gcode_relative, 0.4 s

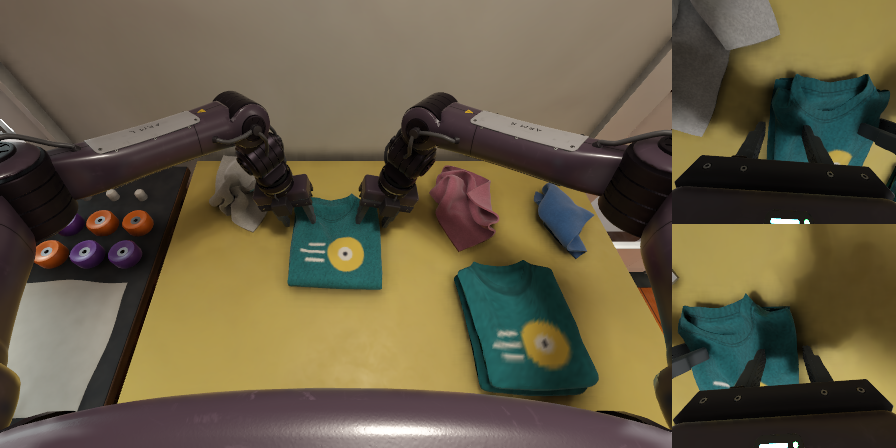R 542 -83 813, 0 24 -97, 0 -97 -24, 53. L 543 84 815, 0 -24 -97, -1 -97 24, 52. Base. Head 0 56. Camera 128 0 1418, 55 0 -83, 0 -100 0

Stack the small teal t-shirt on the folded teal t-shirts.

T1 G91 G1 X-0.1 Y0.6 Z-11.4
T2 G91 G1 X0.3 Y-1.5 Z-12.4
